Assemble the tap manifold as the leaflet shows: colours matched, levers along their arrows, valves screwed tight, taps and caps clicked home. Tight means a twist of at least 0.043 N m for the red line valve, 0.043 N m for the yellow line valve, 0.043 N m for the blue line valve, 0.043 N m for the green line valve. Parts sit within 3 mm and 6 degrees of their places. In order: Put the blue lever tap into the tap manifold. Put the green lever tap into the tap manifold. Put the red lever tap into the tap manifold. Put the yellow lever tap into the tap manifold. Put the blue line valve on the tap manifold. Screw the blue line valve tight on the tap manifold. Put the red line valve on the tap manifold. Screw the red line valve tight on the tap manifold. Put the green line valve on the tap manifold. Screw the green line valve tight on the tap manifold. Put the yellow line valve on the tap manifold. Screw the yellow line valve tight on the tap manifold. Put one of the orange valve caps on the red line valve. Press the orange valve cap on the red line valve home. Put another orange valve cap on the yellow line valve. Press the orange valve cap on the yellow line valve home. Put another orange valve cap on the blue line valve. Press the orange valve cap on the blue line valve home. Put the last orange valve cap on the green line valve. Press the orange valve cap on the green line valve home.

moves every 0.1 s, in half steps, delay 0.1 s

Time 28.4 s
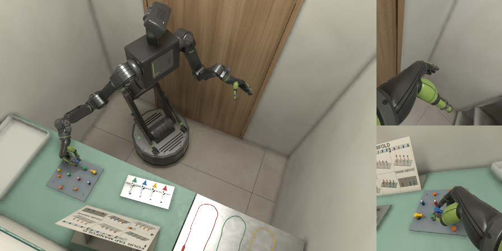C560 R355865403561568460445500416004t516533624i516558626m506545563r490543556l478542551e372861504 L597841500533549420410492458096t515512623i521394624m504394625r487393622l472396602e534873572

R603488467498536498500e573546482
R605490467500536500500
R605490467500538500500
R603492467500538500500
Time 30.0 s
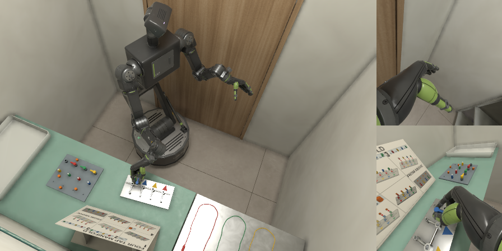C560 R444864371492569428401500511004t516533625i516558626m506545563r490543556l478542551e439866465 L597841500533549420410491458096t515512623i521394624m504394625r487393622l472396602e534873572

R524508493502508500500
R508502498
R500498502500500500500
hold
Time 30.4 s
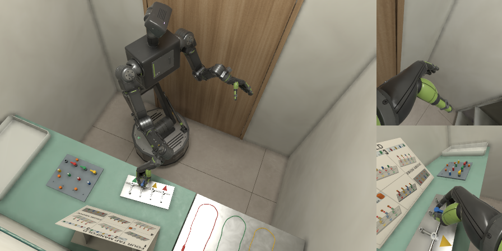C560 R448866370488569429401500517004t516533625i516558626m506545563r490543556l478542551e446861462 L597841500533549420410491458096t515512623i521394624m504394625r487393622l472396602e534873573

hold
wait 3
R494498502
hold
R496498502
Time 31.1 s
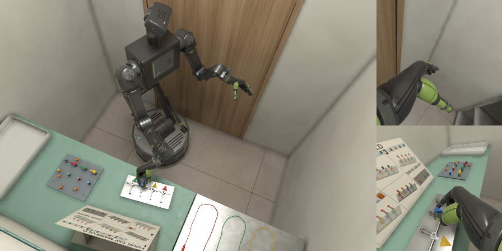C560 R448866370488569428401500516004t516533625i516558626m506545563r490543556l478542551e446862462 L597841500533549420410491458096t515512623i521394624m504394625r487393622l472396602e534873573

Rt501517494r500501500
hold
hold
R496502506500496500500
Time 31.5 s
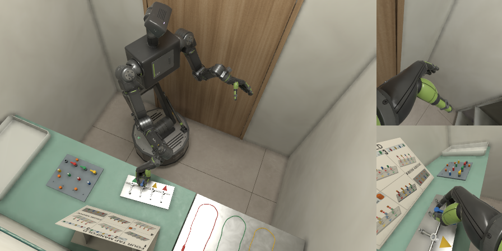C560 R448866370488569428401500516004t516533624i516558626m506545563r490543556l478542551e446862462 L597841500533549420410491458096t515512623i521394624m504394625r487393622l472396602e534873573

R494506512502488502500
R494512512502488502500
R498518506
R500520502
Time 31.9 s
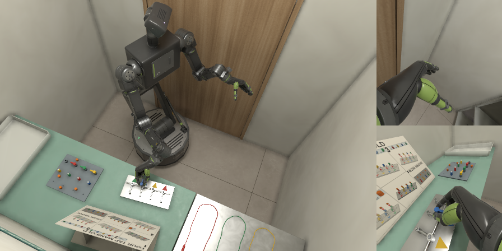C560 R447868371492570429401499511004t516533624i516558626m506545563r490543556l478542551e443864465 L597841500533549420410491458096t515512623i521394624m504394625r487393622l472396602e534873573

R500516502
R500508502
R498504502
R498500502
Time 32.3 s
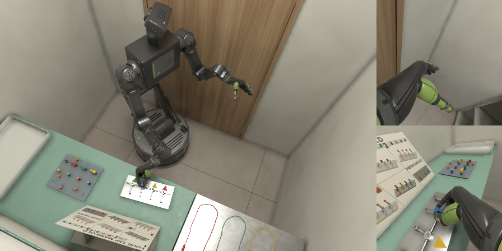C560 R447871371492569429401499510004t516533624i516558626m506545563r490543556l478542551e443865466 L597841500533549420410491458096t515512623i521394624m504394625r487393622l472396602e534873573

hold
hold
R500506502t501521492i503481492
R500514502500498500500t503531486i506471486m500500501r500500501l501500501
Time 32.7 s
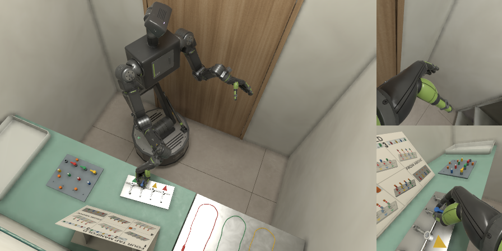C560 R447872371492569429401499510004t516533624i516558626m506545563r490543556l478542551e443865466 L597841500533549420410491458096t515512623i521394624m504394625r487393622l472396602e534873573

R498518502t504534484i507467483
R498516502t504535483i507467482
R498520500m500500499r500500499
R496524498l500500499
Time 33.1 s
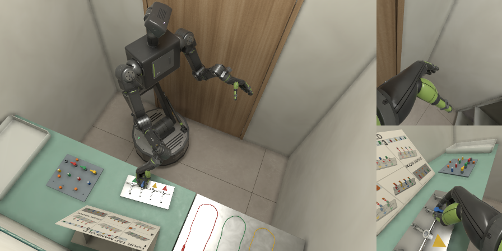C560 R448874371493569428400499509003t517534624i516558626m507545564r490543557l478542552e442866467 L597841500533549420410491458096t515512623i521394624m504394625r487393622l472396602e534873573

R496524498
hold
R496514500t502534484
R496506502
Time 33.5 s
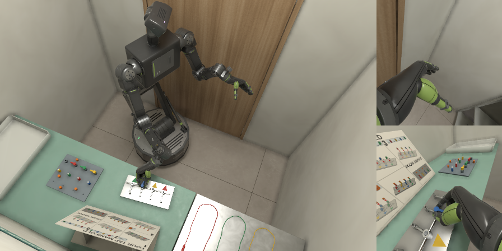C560 R448875371492568427400499509003t517534624i516558625m507545563r490543556l478542551e442866467 L597841501533549419410491458096t515512623i521394624m504394625r487393622l472396602e534873572

R498498502
R498494504
R498492504
hold
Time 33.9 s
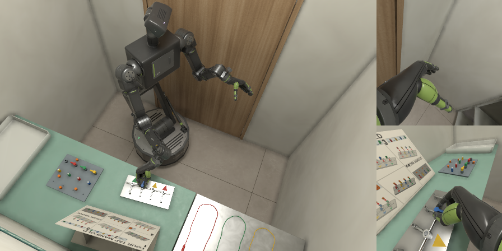C560 R448874371492569428400499509003t516534624i516558626m507545563r490543556l478542551e443866467 L597841500533549420410491458096t515512623i521394624m504394625r487393622l472396602e534873572

hold
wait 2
R498496504t502518494i503482493
R498500504t500501500i500499500
Rt500498500i500502500
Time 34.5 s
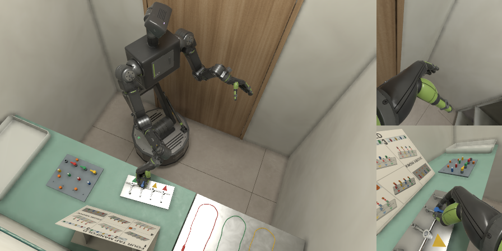C560 R448874371493570429400499509003t516533624i516558626m507545562r490543556l478542551e443866467 L597841500533549420410491458096t515512623i521394624m504394625r487393622l472396602e534873573

R498498502t500497500i500504500
R500496502t499492499i499511499m500500502r500499502l500499501
R498490502t499491499i499511499m500497504r500497503l501497503
R494474504500494500500t499494500i499508500m500500505r500499505l500499504
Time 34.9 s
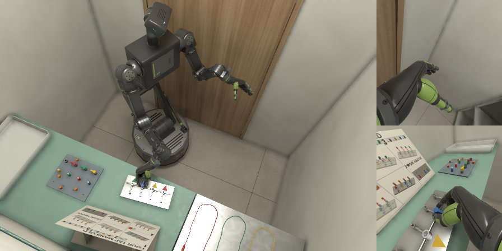C560 R447874371492570429400499509011t516528625i516562625m507545563r490543556l478542551e443866467 L597841500533549420410491458096t515512623i521394624m504394625r487393622l472396602e534873573

R482458505500486500500t500499500i500502500m500500506r500499503l500499503
R458460513500476500500t500501500m500500506r499501505l500499506e448518510
R435468518500468500500m500500503r500499505e419528523
R421478522500464500500m500500502r500499505l501500504e407530535
